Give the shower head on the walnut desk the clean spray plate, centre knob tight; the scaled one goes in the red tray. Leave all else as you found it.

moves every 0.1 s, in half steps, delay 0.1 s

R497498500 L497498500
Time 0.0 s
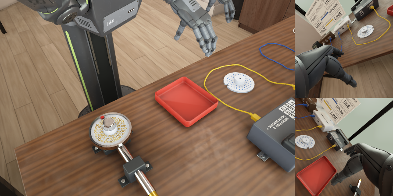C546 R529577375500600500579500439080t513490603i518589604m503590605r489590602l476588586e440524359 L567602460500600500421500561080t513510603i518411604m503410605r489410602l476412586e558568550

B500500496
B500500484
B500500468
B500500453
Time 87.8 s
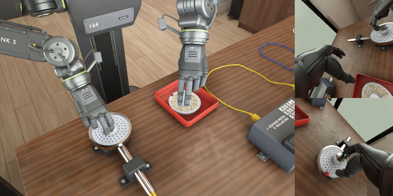C546 R468613340500600500560500420043t513512604i520568606m505567605r492534555l482533550e381548366 L522596351500600500514500599070t512503605i520420606m505420606r492466556l482467550e564545439

R555500492i500499500e563484483
R564498520m500502500e568482485
R550498546m500501500
R529496562t506505501
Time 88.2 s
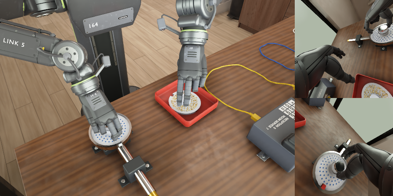C546 R475614338500600501560501420048t506505604i520566605m505566605r492534555l482533550e388547364 L521596351500600500514500599070t512503605i520420606m505420606r492466556l482467550e564545439

R497498555t507509501
R464498543t503504500
R444498512t500501500
R435498484
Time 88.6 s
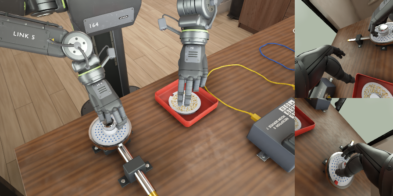C546 R475613346500600500560500420041t514513605i520566605m505567605r492534555l482533550e390546364 L522596351500600500514500599070t512503605i520420606m505420606r492466556l482467550e564545439

R450500457t499499500
R469502443m498492499e477506506
R501500448i498494500m499493500e515496495
R533498463m500498500
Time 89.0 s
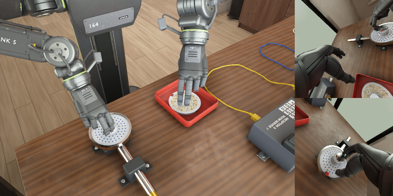C546 R468614339500600500560500420043t513512605i520568605m505567605r492534555l482533550e381548366 L522596351500600500514500599070t512503605i520420606m505420606r492466556l482467550e564545439

R555498492i500499500m501500500
R564500520m500501500
R547500546m500501500
R529498562t506505500
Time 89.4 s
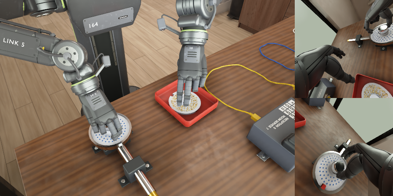C546 R475614338499600501560501420048t506505604i520566605m505566605r492534555l482533550e388547364 L521596351500600500514500599070t512503605i520420606m505420606r492466556l482467550e564545439

R497498555t507509500
R467498543t503504500e469498509
R444498512t500501500e447502515
R435498484
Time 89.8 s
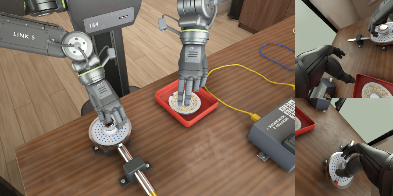C546 R475614346500600500560500420041t514513604i520566605m505567605r492534555l482533550e389546364 L522596351500600500514500599070t512503605i520420606m505420606r492466556l482467550e564545439

R450500457t499499500
R469500443m498491499
R501500448m499492499
R532500461i498495500m500498500
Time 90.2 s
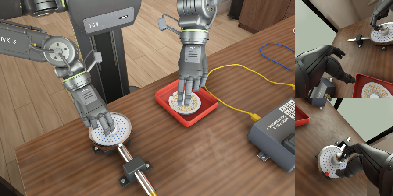C546 R468614339500600500560500420042t513512604i521568605m505566605r492534555l482533550e381548366 L522596351500600500514500599070t512503605i520420606m505420606r492466556l482467550e564545439

R555500492i499499500m500501500
R564500520e565486485
R549498547
R529496562t506505501
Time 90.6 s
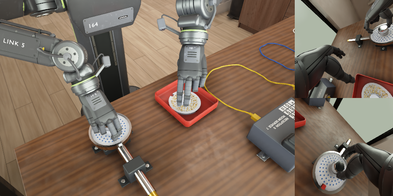C546 R475614338500600501560501420048t506505604i519566605m505566605r492534555l482533550e388547364 L521596351500600500514499599070t512503605i520420606m505420606r492466556l482467550e564545439

R498498557t508509501
R465498542t503504500
R442498511t500501500
R435500484
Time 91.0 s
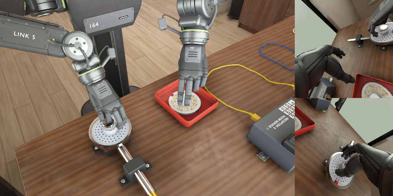C546 R475614346500600500560500420041t514513605i519566605m505567605r492534555l482533550e390546364 L522596351500600500514500599070t512503605i520420606m505420606r492466556l482467550e564545439

R448500458t499499500e454508514
R471500444m499492500
R501500448m499492500
R532500461i499496500m500498500
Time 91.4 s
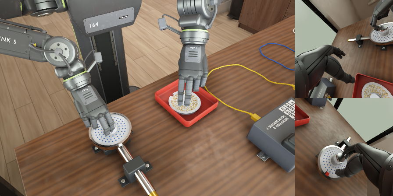C546 R468614340500600500560500420042t513512605i520568606m505567605r492534555l482533550e382547366 L522596351500600500514500599070t512503605i520420606m505420606r492466556l482467550e564545439

R555500492i500499500
R563498519m500501500
R549498544m500501500
R529496559t505505500e531488497
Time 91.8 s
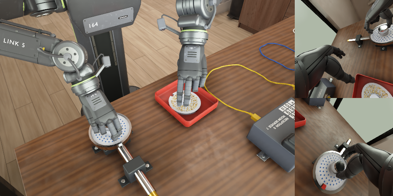C546 R475614338499600501560501420048t506505604i519566606m505566605r492534555l482533550e388547364 L521596351500600500514499599070t512503605i520420606m505420606r492466556l482467550e564545439

R498496557t508509501
R465498544t502504500
R442498514t500501500
R435500484
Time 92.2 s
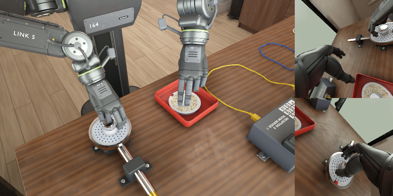C546 R475614346500600500560500420041t513513605i520566606m505566605r492534555l482533550e390545364 L522596351500600500514500599070t512503605i520420606m505420606r492466556l482467550e564545439

R450500457
R468500441m498491499
R498500445m498491499e507516493
R530500460i499495500m500498500e536512482
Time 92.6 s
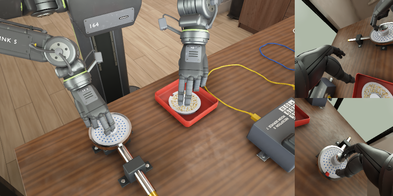C546 R468614340500600500560500420042t513513604i520568606m505567605r492534555l482533550e381548366 L522596351500600500514500599070t512503605i520420606m505420606r492466556l482467550e564545439

R549500484i500499500m500501500
R550500501
R533498509i500501500
R519498510
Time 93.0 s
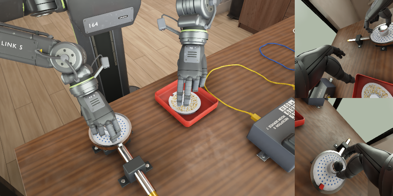C546 R474614336499600500560501420046t506507604i520566606m505567605r492534555l482533550e387549364 L521596351500600500514500599070t512503605i520420606m505420606r492466556l482467550e564545439

Rt509506501
Rt512508501
Rt515509501
Rt517511501
R503498511t512502501i500495500m500495500
R492498526t510501501i500490500m500490500
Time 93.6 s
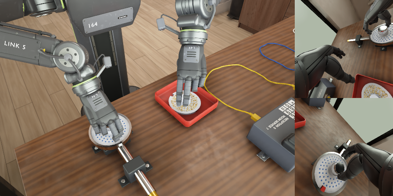C546 R475614336500600500560500420048t503506604i520567606m505567605r492534555l482533550e389549363 L521596351501600500514500599070t512503605i520420606m505420606r492466556l482467550e564545439

R485498536t509500501i500488500m500488500
R485496530t506512500i500498499m500498499
Rt503533493i499489496m500490495r500501498l500500498
Rt505549481i497480491m499482490r500500497l501500498
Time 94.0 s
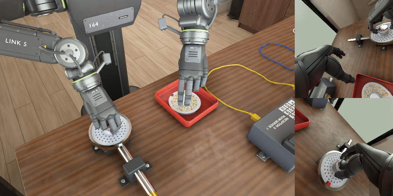C546 R474614340500600500560500420035t512508604i520556605m505556605r492534555l482533550e386549364 L522596352500600500514500599070t512503605i520420606m505420606r492466556l482467550e564545439

Rt506546475i497477490m499477488
Rt506543476i497476490m499477488r500500498l501500498
R499498501500508500500t508545474i497473488m500474487r500500498
R499498501500526500500r500500498l500500498
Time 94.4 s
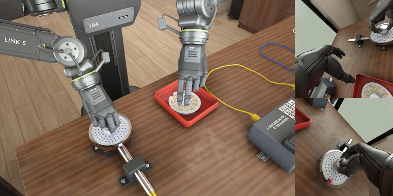C546 R473614341500600500560500420023t512521603i520555604m504557604r492534552l483533548e386549364 L522596351500600500514500599070t512503605i520420606m505420606r492466556l482467550e564545439

R499498501500548500500r500500498l500500498e537488494
R497500503500570500500
R497500503500586500500t509544475i495476489r500500498l500501498e575474492
R497500503501594501500t511541478i495478490m499476488r500501498e595456497
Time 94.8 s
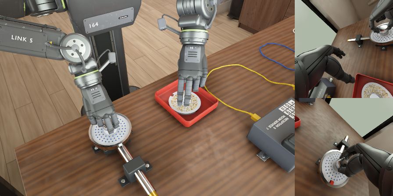C546 R473614341500600500542500409021t508521603i521553604m505556605r492534550l482533545e390548363 L522596351500600500514500599070t512503605i520420606m505420606r492466556l482467550e564545439

R497498503500594503500t514538481i495480492m499477489e605438507
R494498503500584503500t516535484i495483493m499479490l500501499e604434517
R494498503499568501500t515532486i495485494m499480491r500501499e584444520
R492498503499544501500t514528489i496487495m497481492
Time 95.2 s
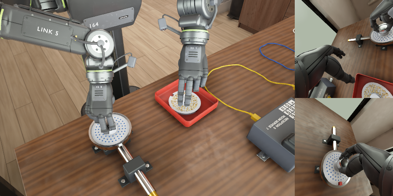C546 R474614341501600501493501400020t507522603i521551604m507558605r492534548l482534544e405540363 L522596351500600500514500599070t512503605i520420606m505420606r492466556l482467550e564545439

Rt514526490i497488495m495482492
Rm496480491r499501499
Rt512528489i497487495m497479491
Rt512533485i497484493m497477489
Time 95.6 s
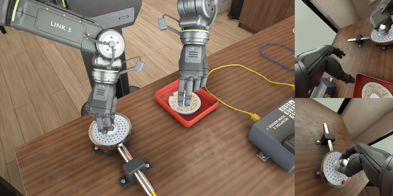C546 R474614340500600499475500403020t510522603i520552605m507558605r492535547l482535543e411536364 L522596351500600500514500599070t512503605i520420606m505420606r492466556l482467550e564545439

Rt511530488i497485494m498479491
Rt504513497i499494498m502490497e506494503
R493496504t498500500i499500500m505501500
R493494504t498499500i499501500m503501500
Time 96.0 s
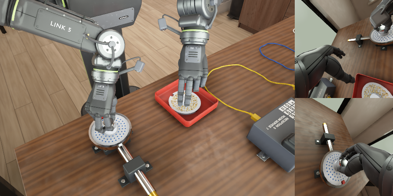C546 R474614340500600500475500403021t512521604i521552605m503557606r491536547l482535543e411535365 L522596351500600500514500599070t512503605i520420606m505420606r492466556l482467550e564545439

Rt498498500i499501500m502502500e504492504
R496484504t499498499i499500499m501502499e506480511
R497468503t500496499i499503499m501504499r500500501e505462521
R492442503500498500500t501491500i499511499m500509499l500499503e495446531
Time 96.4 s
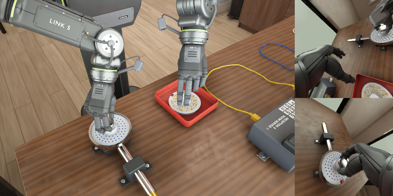C546 R473613341500600500474500403028t510518604i521557605m506561606r491536547l482535543e412533366 L522596351500600500514500599070t512503605i520420606m505420606r492466556l482467550e564545439

R484422502500492500500t501488501i499517499m499513500r500498505e472444534
R463410498500480500500t501485501i499519500m499515500r500499503l501498503e430452532
R439406494500468500500t501487500i500514500m499512500r500499505l501499504e389468532
R421406493500458500500t501492500i500507501
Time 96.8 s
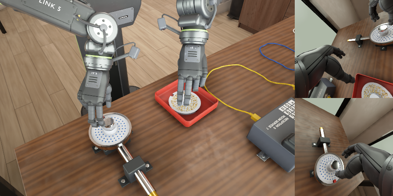C546 R471602341500600500478500402055t511506604i520574605m506574605r491534550l482533546e408525371 L522596352500600500514500599070t512503605i520420606m505420606r492466556l482467550e564545439

R415412493500456500500r500499504e355510529
R426426496501462501500r500500502l500500501e376522525
R445444497501470501500l500500501
R466466498r500500501
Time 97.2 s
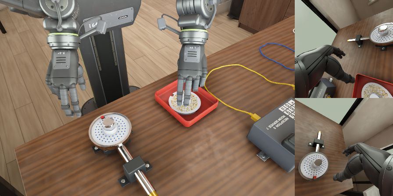C546 R458588340501600500501500400070t512498604i520581606m505581605r491534555l482533549e385524377 L521596351500600500514500599070t512503605i520420606m505420606r492466556l482467550e564545439

hold
hold
hold
R500498503
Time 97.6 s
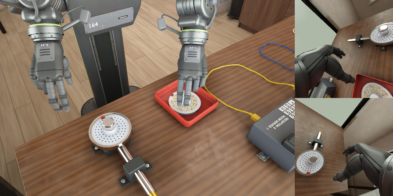C546 R454584339500600500509500400070t512498604i520581606m505581605r491534556l482533550e378526379 L522596351500600500514500599070t512503605i520420606m505420606r492466556l482467550e564545439

hold
hold
hold
hold
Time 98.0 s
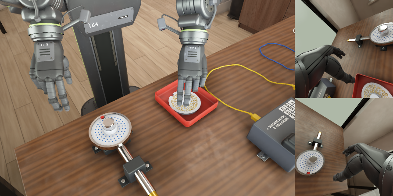C546 R454584339500600500509500400070t512498604i520581606m505581605r491534556l482533550e378526379 L521596351500600500514500599070t512503605i520420606m505420606r492466556l482467550e564545439

hold
hold
hold
hold
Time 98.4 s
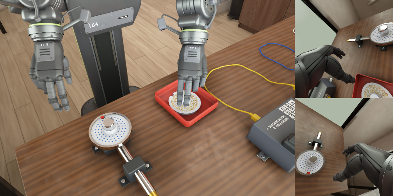C546 R454584339500600500509500400070t512498604i520581606m505581605r491534556l482533550e378526379 L521596351500600500514500599070t512503605i520420606m505420606r492466556l482467550e564545439

done
